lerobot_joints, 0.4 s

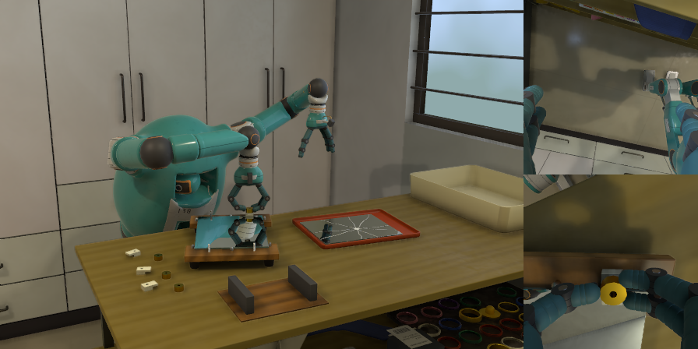R joints 128 42 -75 105 -78 90 -148, 429 20 64, 0 0 -100, 49 87 0, 17, tips 0 -18 129, 12 15 130, -12 18 131. L joints 127 137 -69 126 -61 109 -67, 270 450 171, -1 0 -100, 0 -100 0, 126, tips 0 75 145, 12 -74 147, -12 -74 147. Torso joints 339. Base. Camera 1829 -1001 640, -77 59 -26, 61 79 0
{"right_j1.pos": 127.7, "right_j2.pos": 41.6, "right_j3.pos": -75.1, "right_j4.pos": 105.2, "right_j5.pos": -78.1, "right_j6.pos": 90.5, "right_j7.pos": -148.5, "right_grip.pos": 14, "right_thumb_x.pos": 0.0, "right_thumb_y.pos": -17.9, "right_thumb_z.pos": 128.8, "right_index_x.pos": 11.5, "right_index_y.pos": 15.0, "right_index_z.pos": 130.3, "right_middle_x.pos": -11.5, "right_middle_y.pos": 18.1, "right_middle_z.pos": 131.0, "left_j1.pos": 127.1, "left_j2.pos": 136.7, "left_j3.pos": -69.3, "left_j4.pos": 126.5, "left_j5.pos": -60.9, "left_j6.pos": 109.4, "left_j7.pos": -66.5, "left_grip.pos": 100, "left_thumb_x.pos": 0.0, "left_thumb_y.pos": 75.1, "left_thumb_z.pos": 145.4, "left_index_x.pos": 11.5, "left_index_y.pos": -74.0, "left_index_z.pos": 146.6, "left_middle_x.pos": -11.5, "left_middle_y.pos": -74.0, "left_middle_z.pos": 146.6, "t1.pos": 338.8, "forward.pos": 0.0, "left.pos": 0.0, "turn_left.pos": 0.0}

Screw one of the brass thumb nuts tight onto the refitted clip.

{"right_j1.pos": 129.2, "right_j2.pos": 41.8, "right_j3.pos": -77.4, "right_j4.pos": 105.1, "right_j5.pos": -77.1, "right_j6.pos": 88.7, "right_j7.pos": -119.6, "right_grip.pos": 1, "right_thumb_x.pos": 0.0, "right_thumb_y.pos": -8.6, "right_thumb_z.pos": 123.5, "right_index_x.pos": 11.5, "right_index_y.pos": 7.6, "right_index_z.pos": 126.0, "right_middle_x.pos": -11.5, "right_middle_y.pos": 6.4, "right_middle_z.pos": 125.3, "left_j1.pos": 127.0, "left_j2.pos": 136.7, "left_j3.pos": -69.6, "left_j4.pos": 126.7, "left_j5.pos": -61.0, "left_j6.pos": 109.2, "left_j7.pos": -66.5, "left_grip.pos": 100, "left_thumb_x.pos": 0.0, "left_thumb_y.pos": 75.1, "left_thumb_z.pos": 145.4, "left_index_x.pos": 11.5, "left_index_y.pos": -74.0, "left_index_z.pos": 146.6, "left_middle_x.pos": -11.5, "left_middle_y.pos": -74.0, "left_middle_z.pos": 146.6, "t1.pos": 340.2, "forward.pos": 0.0, "left.pos": 0.0, "turn_left.pos": 0.0}
